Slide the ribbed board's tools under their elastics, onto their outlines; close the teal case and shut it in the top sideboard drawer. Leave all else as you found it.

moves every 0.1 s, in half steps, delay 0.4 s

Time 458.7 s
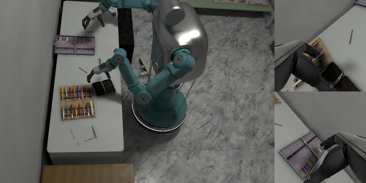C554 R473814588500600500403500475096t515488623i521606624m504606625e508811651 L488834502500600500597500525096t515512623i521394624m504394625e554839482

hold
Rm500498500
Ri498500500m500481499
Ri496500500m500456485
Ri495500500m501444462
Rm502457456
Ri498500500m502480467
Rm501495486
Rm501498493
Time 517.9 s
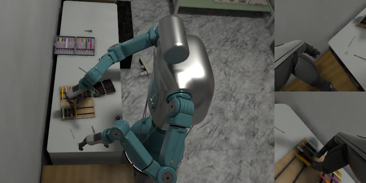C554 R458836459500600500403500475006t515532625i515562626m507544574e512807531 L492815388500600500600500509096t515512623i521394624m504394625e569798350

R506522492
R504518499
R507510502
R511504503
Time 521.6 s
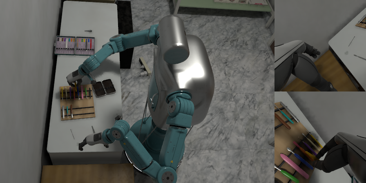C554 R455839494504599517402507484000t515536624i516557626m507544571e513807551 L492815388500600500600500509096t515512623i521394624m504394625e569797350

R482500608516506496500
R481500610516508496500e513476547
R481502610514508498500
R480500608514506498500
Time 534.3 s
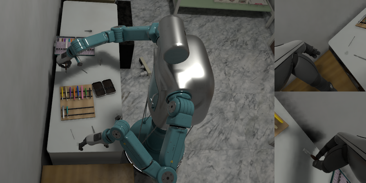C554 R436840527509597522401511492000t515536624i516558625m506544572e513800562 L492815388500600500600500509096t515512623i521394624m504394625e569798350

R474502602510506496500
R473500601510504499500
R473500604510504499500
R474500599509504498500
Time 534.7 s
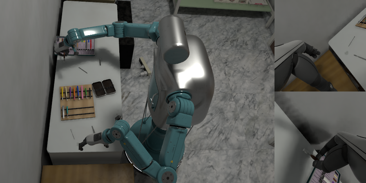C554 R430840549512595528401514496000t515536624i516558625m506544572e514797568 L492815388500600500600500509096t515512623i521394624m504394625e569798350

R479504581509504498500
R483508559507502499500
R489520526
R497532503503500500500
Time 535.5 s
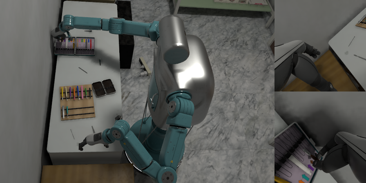C554 R421843582517592536402517502000t515536624i516558625m506544572e508788566 L492815388500600500600500509096t515512623i521394624m504394625e569798350

R499500499
hold
hold
R500500500500496500500
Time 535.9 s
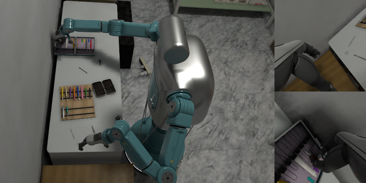C554 R421847581517591537402518502000t515536624i516558625m506544572e508790564 L492815388500600500600500509096t515512623i521394624m504394625e569798350

R501498499500490500500
R502498496
R500500492
R502502487
R502502485
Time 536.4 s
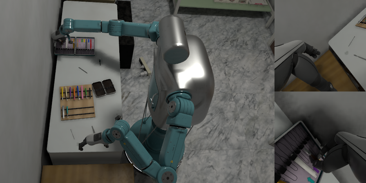C554 R421847581517591537402518501000t515536624i516558625m506544572e508790564 L492815388500600500600500509096t515512623i521394624m504394625e569798350

R502500487
R501500489
hold
hold
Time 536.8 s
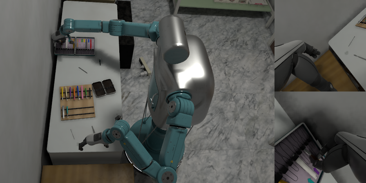C554 R421847579515591538402517498000t515536624i516558625m506544572e509791565 L492815388500600500600500509096t515512623i521394624m504394625e569798350

hold
Rt500501500i500499500
Rt501500500i500499500
Rt500499500i500501500
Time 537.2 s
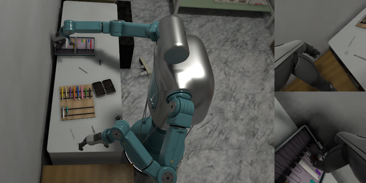C554 R422847577515591538402517498000t515536624i516558625m506544572e509791565 L492815388500600500600500509096t515512623i521394624m504394625e569798350

Rt500498500i500502500
Rt500497500i500503500
hold
Rt500498500i499503500m500500501
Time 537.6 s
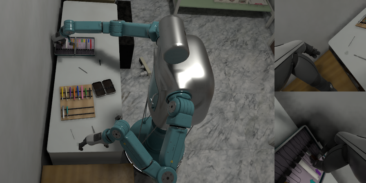C554 R422847577515591538402518498000t515536624i516558626m506544572e509791565 L492815388500600500600500509096t515512623i521394624m504394625e569798350

Rm500500502
Rt500499500
Ri500501500
Rm500500501
hold
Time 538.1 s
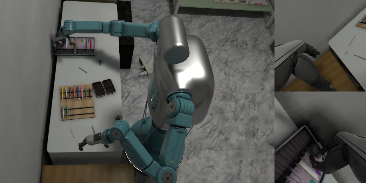C554 R422847577515591538402518498004t515533624i516560626m506544572e509791565 L492815388500600500600500509096t515512623i521394624m504394625e569798350

hold
R502468490t501502500i500498500
R504440478499500501500m500500499e506482524
R511448452496498501500m500499500
R516474426493496501500
R520492406490496501500m500500501
R521496399489496502500t500499500
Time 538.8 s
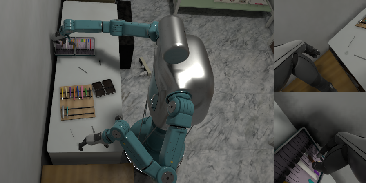C554 R422843576515591538401517498005t515533624i515561626m506544574e510791566 L492815388500600500600500509096t515512623i521394624m504394625e569798350

R522498396489496502500
R522498396490496504500
R522500396490496504500
R522500396489496502500
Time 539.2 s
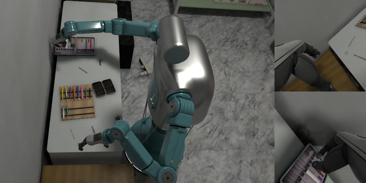C554 R425837559513594533401515494003t515534624i516560625m506543574e511791569 L492815388500600500600500509096t515512623i521394624m504394625e569797350

R523500398489496502500e491510470
R522498396489496502500e492510467
R522498396489496502500e490512460
R522500396491496502500
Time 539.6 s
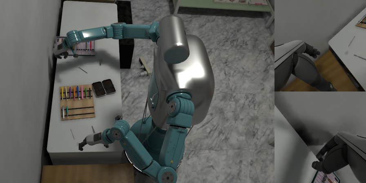C554 R430837536509596526401512490004t515533624i516560625m506544575e512796565 L492815388500600500600500509096t515512623i521394624m504394625e569797350

R522498396490496504500
R522500396489496502500
R523500398489496502500
R523500398490494504500
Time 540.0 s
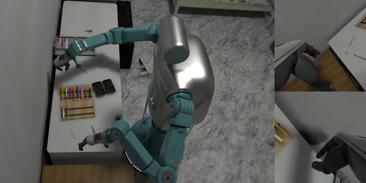C554 R435837513506598519401509486004t515533624i516560625m506544575e510799557 L492815388500600500600500509096t515512623i521394624m504394625e569798350

R522498396490494504500
R522498396490496504500e497500440
R522498396490496504500e498496439
R521500399490496504500e501498439
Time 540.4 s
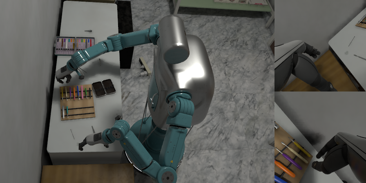C554 R440837491504599511402506483004t515533624i516560625m506544575e509802546 L492815388500600500600500509096t515512623i521394624m504394625e569797350

R518500413491496502500
R514500433493498501500
R507498464496498501500
hold
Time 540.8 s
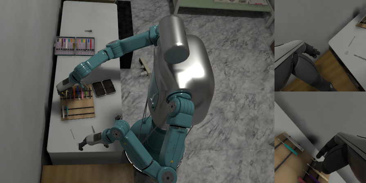C554 R445836468501600504402502479004t515533624i516560625m506544575e509802533 L492815388500600500600500509096t515512623i521394624m504394625e569797350

R500500500
hold
R500504500
R503518494
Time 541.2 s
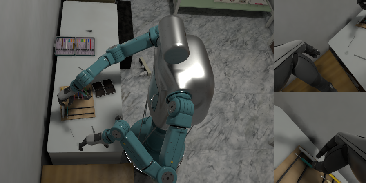C554 R448836456500600500403500477004t515533624i516560625m506544575e510802523 L492815388500600500600500509096t515512623i521394624m504394625e569798350

R505534490500502500500e503504497
R505536487e499498499
R503530492e501500499
R504524496
R504518499
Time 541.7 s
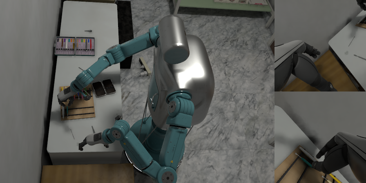C554 R448838455500600500403500477004t515533624i516560625m506544575e510802523 L492815388500600500600500509096t515512623i521394624m504394625e569798350

R507510502
R510504502
R510500502
R506500500
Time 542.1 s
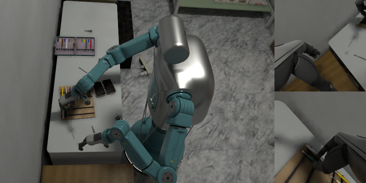C554 R449845453500600500402500478004t515533624i516560625m506544575e510803522 L492815388500600500600500509096t515512623i521394624m504394625e569797350

R499502501
R493504498
R493506498
R496508498
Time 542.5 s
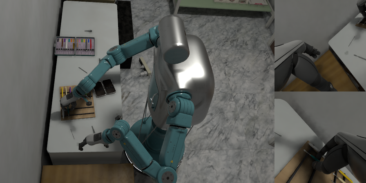C554 R451846454500600500402500478004t515533624i516560625m506544575e511804523 L492815388500600500600500509096t515512623i521394624m504394625e569797350

hold
R500504500
hold
hold
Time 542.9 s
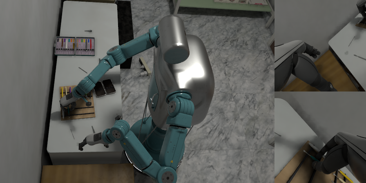C554 R450847453500600500402500478004t515533624i516560625m506544575e511804523 L492815388500600500600500509096t515512623i521394624m504394625e569797350

hold
Rt500504500i501495500
hold
Rt500504500i501495500
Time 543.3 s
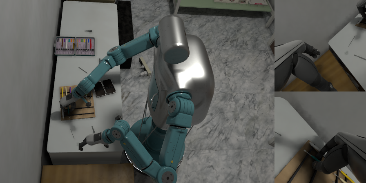C554 R450848453500600500402500478004t515533624i516560625m506544575e511804522 L492815388500600500600500509096t515512623i521394624m504394625e569797350

Rt500504500i501495500
Rt499500500i500498500
Rt500501500i500498499m500500498
Rt500501499
Rm500500497
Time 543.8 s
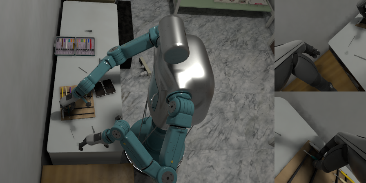C554 R450848453500600500402500478000t515536624i516556626m506544575e511804522 L492815388500600500600500509096t515512623i521394624m504394625e569797350

hold
hold
R500474506
R498452515
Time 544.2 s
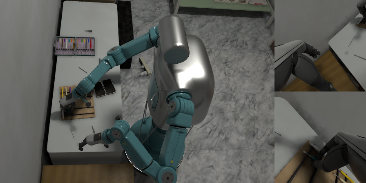C554 R450848453500600500402500478000t515536624i516555626m506544573e511804522 L492815388500600500600500509096t515512623i521394624m504394625e569797350

R494458544504502502500
R491480573507504505500
R489494597510504505500e497504576
R487498607510504505500e501502584
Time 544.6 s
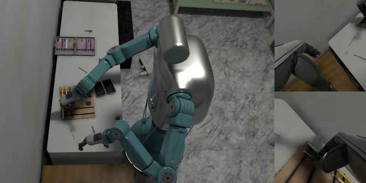C554 R450844454500600500402500478000t515536624i516555625m507544571e511804523 L492815388500600500600500509096t515512623i521394624m504394625e569798350

R487498610511504506500e506502581
R488502608511504506500e511502580
R487502610510506505500e514498577
R487502610511506503500e517494574
